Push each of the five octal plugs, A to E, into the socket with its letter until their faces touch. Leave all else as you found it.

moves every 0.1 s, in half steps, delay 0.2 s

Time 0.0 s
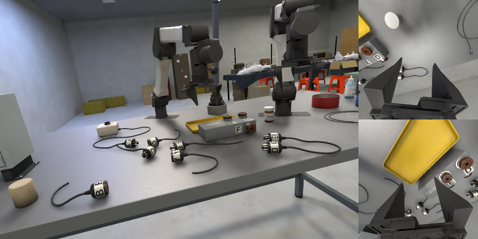C515 R518536431498600503593503464075 L593529411501600502593500463075

hold
R493496493500504498500
R481488485499510496500
R469486475499520494500
R457486465498532490500
R450488458498540488500
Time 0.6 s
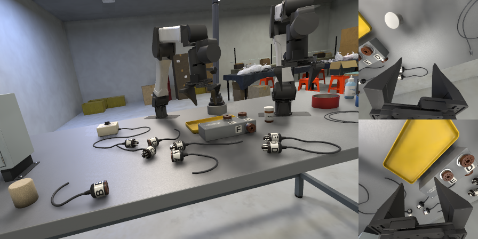C515 R515535429500600504591502460075 L593529411501600502593500463075

R446490457498544486500
R441496456498544486500
R439500456499544486500
R439504454500544488500
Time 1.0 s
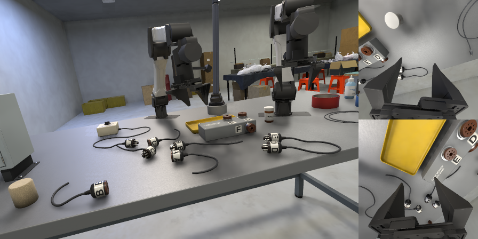C515 R506534422508600502579495439075 L593529411501600502593500463075

R437506454500544488500
R439506452499542486500
R438506448499542486500
R437508446499544486500
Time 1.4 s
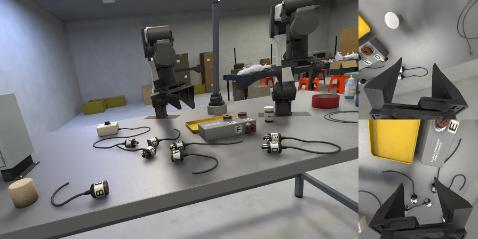C515 R497535415514599499562491422075 L593529411501600502593500463075

R435510445499544486500
R435510445498544486500
R436508447498544486500
R438508448498544486500
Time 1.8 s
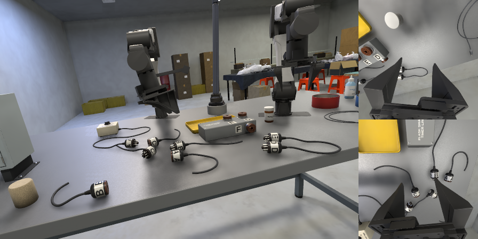C515 R487536406521598494540486409075 L593529411501600502593500463075

R437508446499544486500
R435510445499544484500
R433512445499544484500
R433512443497544484500
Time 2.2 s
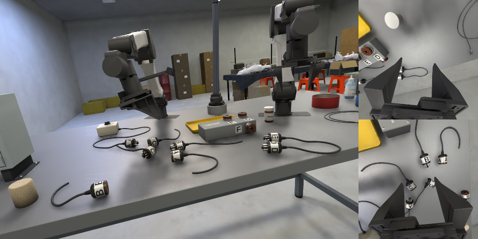C515 R475537396527595487510483402075 L593529411501600502593500463075

R433512443497542484500
R435512443497542484500
R433514445499542484500
R433516445499544484500
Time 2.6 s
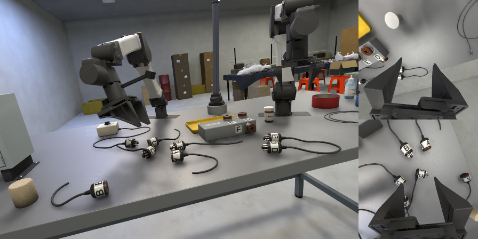C515 R465539387531593479487482402075 L593529411501600502593500463075

R433518445497544484500
R440518450497540484500
R447516455497536484500
R457512463498528488500
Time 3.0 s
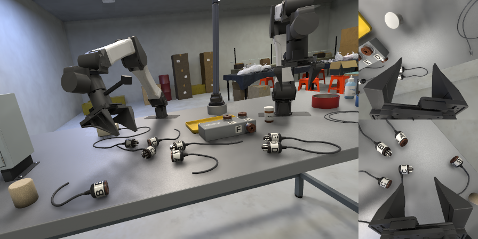C515 R453542377533589469458484410075 L593529411501600502593500463075

R467510473499520492500
R476510482
R486510488
R490508492
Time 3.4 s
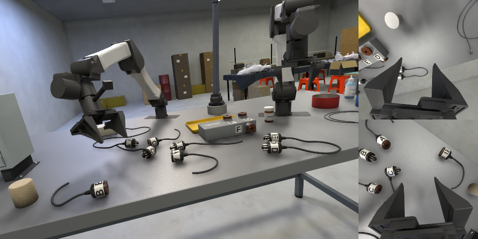C515 R447544373533587464446486417075 L593529411501600502593500463075

R495504493
hold
hold
hold
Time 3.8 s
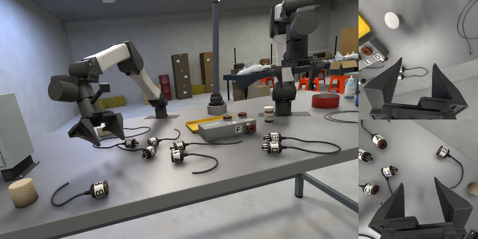C515 R446544372533587464446486417075 L593529411501600502593500463075

R497506492494498503460 L475502494497504496460
R496510487491492508460 L447504487493512493460
R488518480484488513464 L411510479486522490467
R488522476481482518500 L388514477481530487500
R486524468477480520500 L373518474479534487500
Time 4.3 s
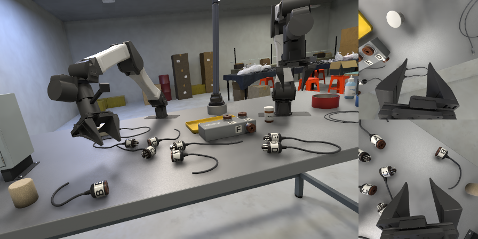C515 R446545371532587462448483416042 L590529410502600500592498461040

R486522466476478523500 L366518475477536488500
R487518462474478525500 L362522476478536490500
R489512459474478527500 L360524476478538490500
R489508459474480527500 L361526474478538492500
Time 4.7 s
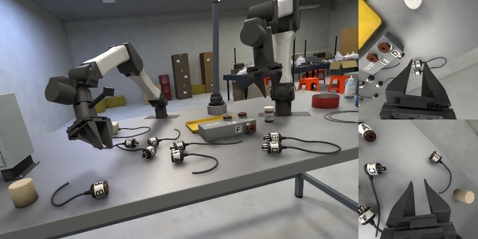C515 R444547366527585454460467415028 L570532405509599488582486444029

R488506457472480527500 L361528472478538492500
R486506456470480528500 L363530472477538494500
R488508453471478530500 L363534474477540494500
R490510453473480531500 L369538475477540496500
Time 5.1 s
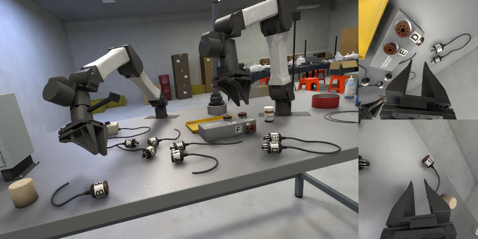C515 R442549358520580443479446418028 L544536400509595472564473428029

R490510455473480533500 L371542474477540498500
R492512455473480533500 L375548472475540498500
R490512455473480533500 L377552473476540500500
R493516459475482531500 L394554474478536502500
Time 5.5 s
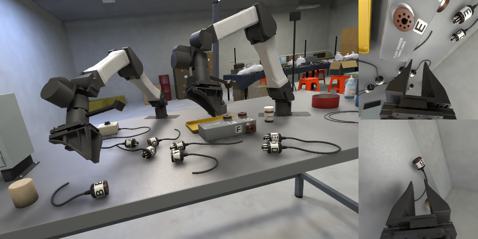C515 R440549352514573433497433426028 L524541396504591459548463421029

R496520464479486528500 L413552479482532501500
R497520472485490519500 L440544482486522501500
R499520482492494512500 L461536487
R501522492 L480528491496506501500
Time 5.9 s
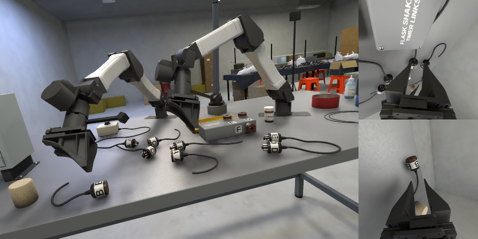C515 R438551345509565424518424437028 L506550392493585448531453418029

R503520495 L489522498
R504514497 L494516501
hold
hold
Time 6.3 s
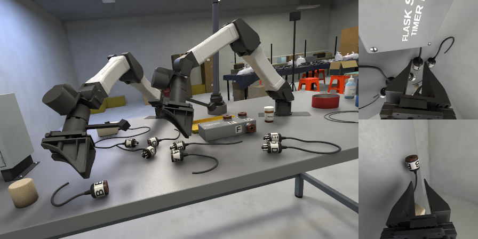C515 R438554343508562422523423441028 L501555390489583446527450418029

R504514501
hold
hold
R504510499
